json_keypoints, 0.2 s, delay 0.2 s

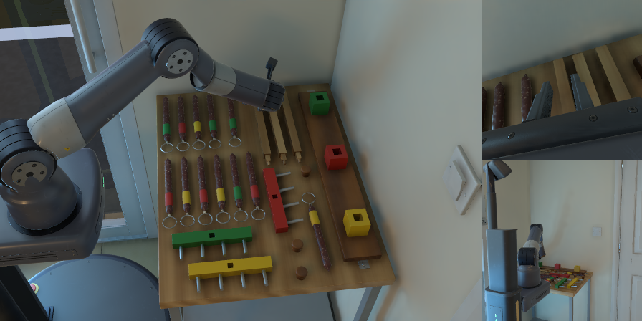R 600 395 56, 0 77 -64, 100 0 0, 31. Base. Camera 412 -746 1078, 8 65 -75, 99 -11 1
{"arm": {"points": [600.2, 303.0, 133.3, 575.0, 395.0, 56.1, 625.7, 395.0, 56.2]}, "base": [0.0, 0.0, 0.000]}

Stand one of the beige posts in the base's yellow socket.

{"arm": {"points": [598.7, 304.1, 100.2, 572.7, 395.4, 22.5, 623.4, 395.4, 22.1]}}
